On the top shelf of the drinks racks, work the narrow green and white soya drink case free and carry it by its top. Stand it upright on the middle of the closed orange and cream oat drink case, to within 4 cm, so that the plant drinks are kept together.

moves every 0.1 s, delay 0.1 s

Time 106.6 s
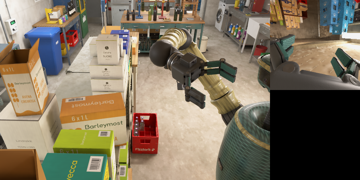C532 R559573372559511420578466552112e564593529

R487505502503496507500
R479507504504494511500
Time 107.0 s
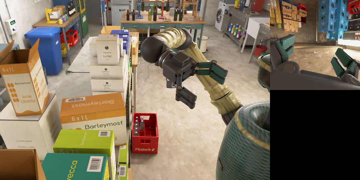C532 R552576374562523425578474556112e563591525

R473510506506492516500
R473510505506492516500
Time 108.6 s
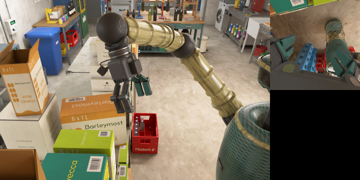C532 R502595386528593474547510587112e557586487

R472513505506492517500e502497492
R473514504506492517500e503497494
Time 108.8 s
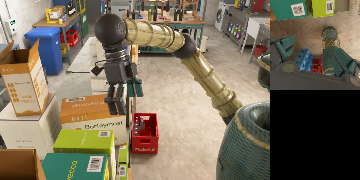C532 R495598387518596480541511591112e557585484

R474514505507492516500e503497496
R474514505507492516500e503497499
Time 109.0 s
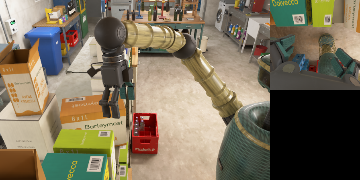C532 R490601388507599486534511593112e558585483

R474516505506491517500
R474516504506491517500
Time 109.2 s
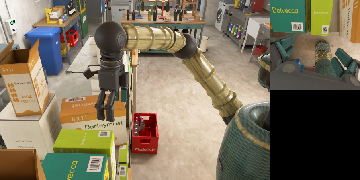C532 R484604389496600491527510596112e558585482

R475516505506492516500
R476518504506492516500
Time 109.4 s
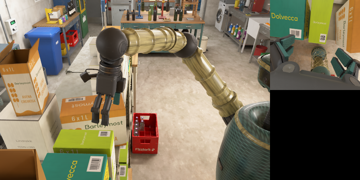C532 R478608390485599495519508598112e559584483

R478520503506492517500e504498509
R480521502506492516500e503499510
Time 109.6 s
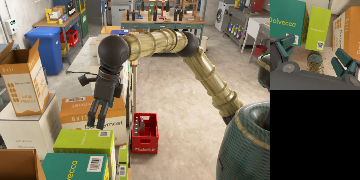C532 R473612391473596498513505599112e560583484

R486518501505493513500
R491513500503495509500
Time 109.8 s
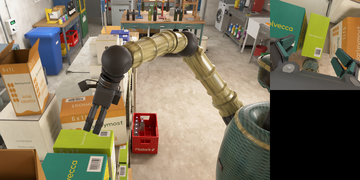C532 R468616392463593501506502600112e560583486

R496507499501497505500
R499502500
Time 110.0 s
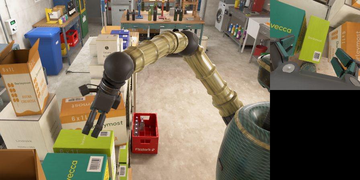C532 R467619392458591502503500600112e561583487

R500500500500500501500
hold
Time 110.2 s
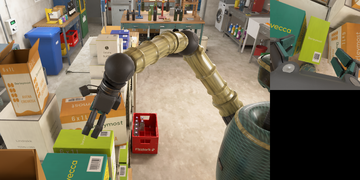C532 R467619392457590501503500600112e561583488

R501500499
hold
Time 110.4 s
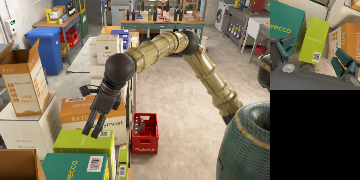C532 R467619392456590501503500600112e561583488

R500501500500500500492
R499505500
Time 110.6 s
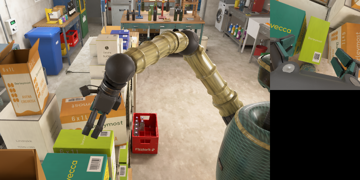C532 R467619392456590501503500600112e561582488

R497511500
R493520499e492507502
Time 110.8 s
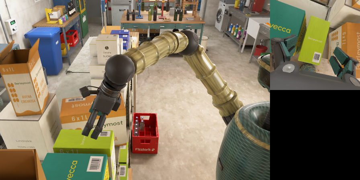C532 R466621392456590501503500600104e561583488

R490527499500501500500e489509502
R488530500
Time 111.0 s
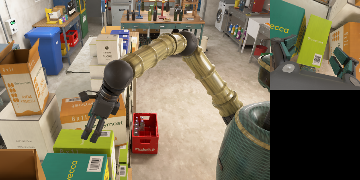C532 R465626392456590502503500600104e560584488

R488528500
R490523500
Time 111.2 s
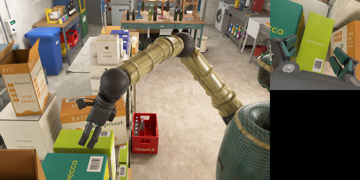C532 R462632392457590502504500600104e557586488

R492519500
R492517500e492508501
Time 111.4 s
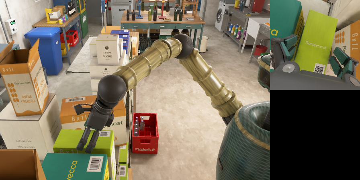C532 R460637392456590502504500600104e556587488

R492516501e492508502
R493513501e494506501
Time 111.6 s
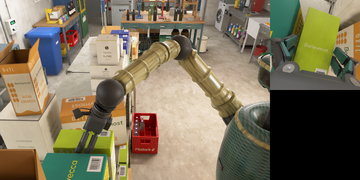C532 R458641392457590502504500600104e554589488

R496509500
R499504499
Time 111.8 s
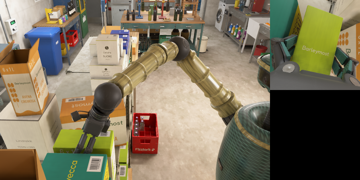C532 R456644392457590502504500600104e552590488

hold
hold
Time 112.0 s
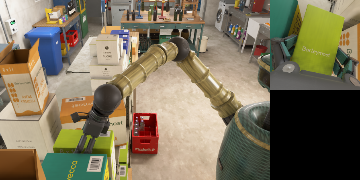C532 R456644392456590502504500600104e552591488

R501500500500500500475
hold
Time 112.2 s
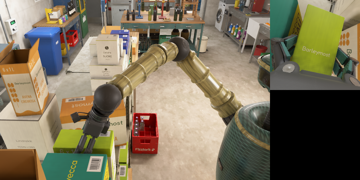C532 R456644392456590502504500600104e552591488

hold
hold
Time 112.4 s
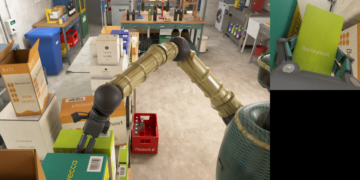C532 R456645392456590502504500600094e552591488

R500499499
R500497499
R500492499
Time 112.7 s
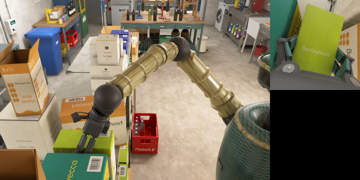C532 R456645392456590502504500600094e552591488

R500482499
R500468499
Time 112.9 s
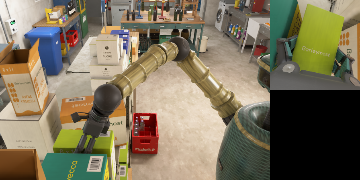C532 R456644392457590502504500600094e552590488

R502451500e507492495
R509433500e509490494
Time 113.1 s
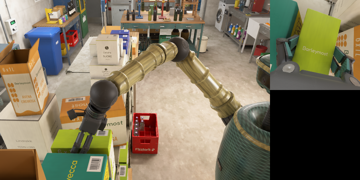C532 R454637392457590502504500600095e553590486

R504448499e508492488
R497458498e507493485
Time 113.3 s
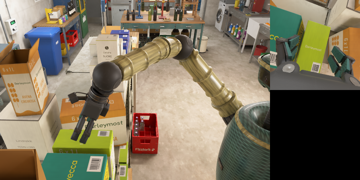C532 R457622392456590501504501600095e555588485

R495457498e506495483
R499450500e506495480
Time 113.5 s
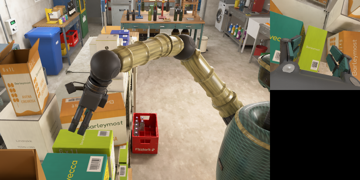C532 R456614392457590502504500600079e556586482

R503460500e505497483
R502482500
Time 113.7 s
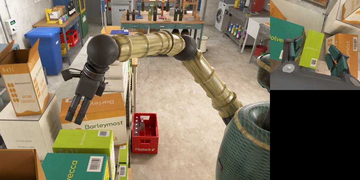C532 R456603392457590502504500600079e557585478

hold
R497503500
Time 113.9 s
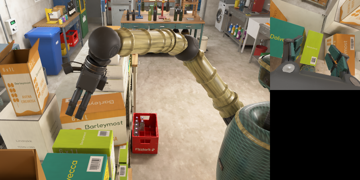C532 R457601392456590502504500600079e558585476

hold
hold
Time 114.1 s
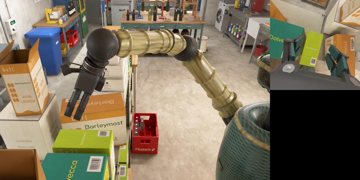C532 R455601392457590502504500600079e558585476

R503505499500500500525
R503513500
